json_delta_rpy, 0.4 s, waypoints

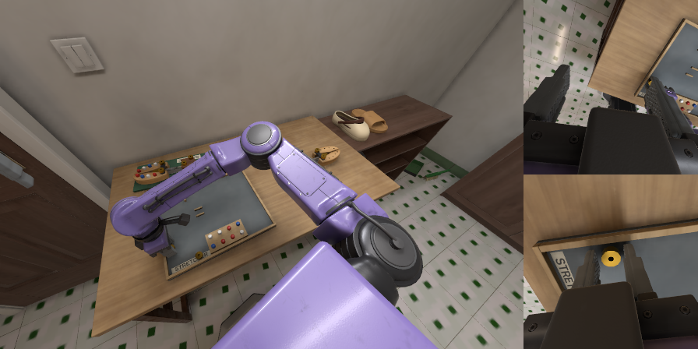R 444 57 28, 0 0 -100, 99 -16 0, 32. L 601 240 316, 0 0 -100, 0 -100 0, 94. Base. Head -39 49. Camera 111 -49 597, 51 -42 -75, -63 -78 0

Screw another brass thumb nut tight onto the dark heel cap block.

{"right": {"position": {"x": -0.1, "y": 0.2, "z": -5.4}, "rotation": {"roll": 0.1, "pitch": -0.1, "yaw": 0.0}}, "left": {"position": {"x": -0.3, "y": -0.3, "z": 0.2}}, "base": {"forward": 0.0, "left": 0.1, "turn_left": 0.0}, "head": {"pan": 0.1, "tilt": 0.0}}
